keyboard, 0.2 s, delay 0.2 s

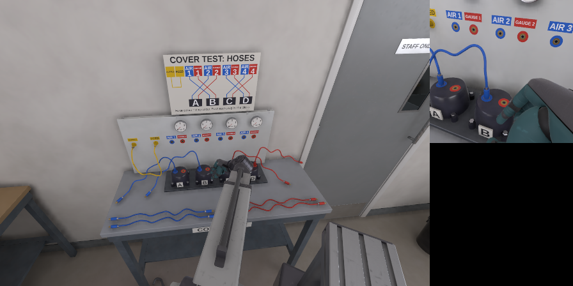R -13 713 723, -55 83 -5, -12 -2 99, 8, tips 15 29 122, 15 67 123, 6 37 87, -9 31 78, -19 32 71. Base. Head -64 35. Camera 1696, 0 58 82, 100 0 0

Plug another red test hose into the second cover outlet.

> a1 x1 B -26 14 0.0
